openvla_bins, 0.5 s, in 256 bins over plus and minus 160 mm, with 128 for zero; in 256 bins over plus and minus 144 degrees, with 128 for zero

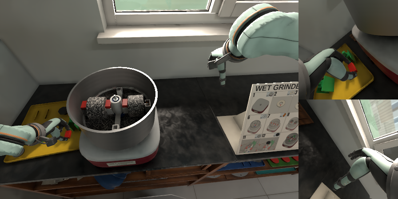R 229 -89 439, 25 61 75, -7 -76 65, 81, tips 13 -11 103, 18 89 104, 3 89 105. L -326 134 508, 14 63 77, 17 75 -64, 15, tips 13 -19 104, 13 -57 105, 6 -37 57. Base. Camera 559, 1 -66 -75

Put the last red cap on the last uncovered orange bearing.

128 128 128 128 128 128 255 128 128 128 128 128 128 128 128 128 150 54 49 128 128 128 2 128 128 128 128 128 128 128 128 126 128 128 128
